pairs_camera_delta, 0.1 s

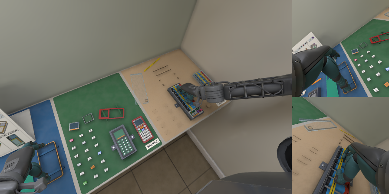R 213 3 761, -7 48 87, -51 -77 38, 25, tips 16 19 106, 16 75 106, 6 43 74, -10 40 66. L -352 222 446, -7 49 87, 51 77 -39, 96, tips 15 12 123, 21 -106 124, 4 -106 125, -13 -107 122. Base. Camera 1499, 7 -49 -87

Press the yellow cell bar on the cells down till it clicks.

R: position x=-1 y=-1 z=-1 rotation rx=+0.4 ry=+0.0 rz=+0.2 grip=-8 thumb thumb_x=+0 thumb_y=+5 thumb_z=+1 index index_x=+0 index_y=-3 index_z=+1 middle middle_x=+0 middle_y=+1 middle_z=+0 ring ring_x=+0 ring_y=+0 ring_z=+0 | L: position x=-2 y=+0 z=-2 rotation rx=+0.0 ry=-0.1 rz=+0.0 | base forward=+0 left=+0 turn_left=+0.0
